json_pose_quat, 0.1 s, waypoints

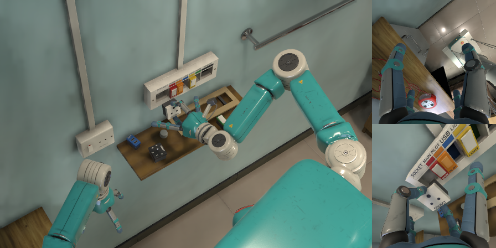R 537 -182 194, 96 -10 -25, -24 6 -97, 38, tips 0 -26 122, 85 0 118, 0 25 122, -81 0 120. L 477 175 109, 0 0 -100, 0 -100 0, 126, tips 0 73 123, 73 0 123, 0 -73 123, -73 0 123. Base. Camera -76 517 1431, 37 -45 -81, -73 -68 5
{"right": {"position": [0.537, -0.182, 0.194], "rotation": [0.420, -0.518, 0.596, -0.447], "gripper": 0.038, "thumb": [0.000, -0.026, 0.122], "index": [0.085, 0.000, 0.118], "middle": [0.000, 0.025, 0.122], "ring": [-0.081, 0.000, 0.120]}, "left": {"position": [0.477, 0.175, 0.109], "rotation": [0.000, 1.000, 0.000, -0.001], "gripper": 0.126, "thumb": [0.000, 0.073, 0.123], "index": [0.073, 0.000, 0.123], "middle": [0.000, -0.073, 0.123], "ring": [-0.073, 0.000, 0.123]}, "base": [0.000, 0.000, 0.000]}

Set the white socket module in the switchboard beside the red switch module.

{"right": {"position": [0.555, -0.186, 0.199], "rotation": [0.470, -0.469, 0.527, -0.531], "gripper": 0.024, "thumb": [0.000, -0.001, 0.109], "middle": [0.000, -0.010, 0.101], "ring": [-0.084, 0.000, 0.117]}, "left": {"position": [0.476, 0.175, 0.109]}, "base": [0.000, 0.000, 0.001]}
